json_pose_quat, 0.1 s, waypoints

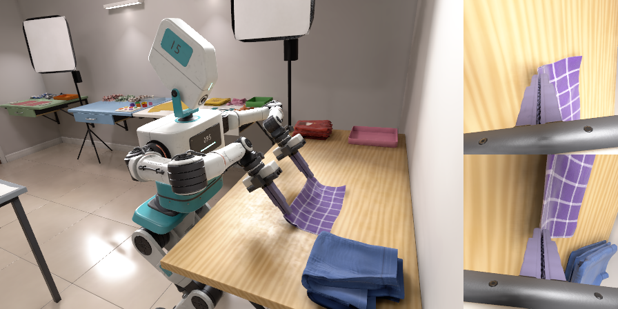R 476 -57 822, 60 0 -80, 80 -1 60, 2. L 478 217 824, 60 0 -80, 80 0 60, 2. Base. Camera 741 -829 1369, -47 80 -38, 87 48 -8
{"right": {"position": [0.476, -0.057, 0.822], "rotation": [0.224, 0.672, 0.669, 0.226], "gripper": 0.002}, "left": {"position": [0.478, 0.217, 0.824], "rotation": [0.226, 0.671, 0.670, 0.225], "gripper": 0.002}, "base": [0.000, 0.000, 0.000]}

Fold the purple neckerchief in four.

{"right": {"position": [0.463, -0.057, 0.816], "rotation": [0.234, 0.670, 0.665, 0.232], "gripper": 0.000}, "left": {"position": [0.465, 0.217, 0.816], "rotation": [0.231, 0.669, 0.667, 0.232]}}
